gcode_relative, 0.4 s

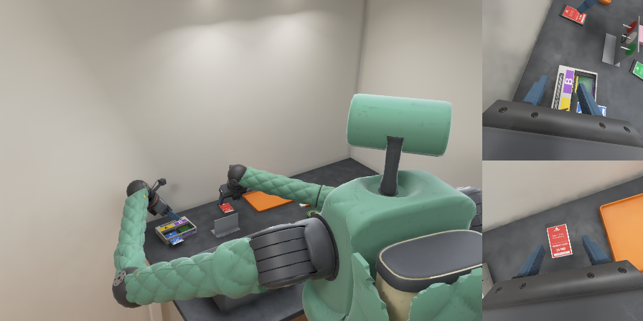R 995 106 52, 50 5 -87, 12 -99 1, 73. L 942 368 72, 18 -62 -77, -96 -29 0, 58. Base. Camera -660 577 1150, 84 -27 -46, -31 -95 -2

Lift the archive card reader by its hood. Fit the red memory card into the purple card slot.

T1 G91 G1 X-7.7 Y8.6 Z-25.5 A0.4 B-0.1 C0.0 S73.0
T2 G91 G1 X-9.6 Y6.7 Z-26.2 A-0.1 B-0.4 C0.5 S58.0
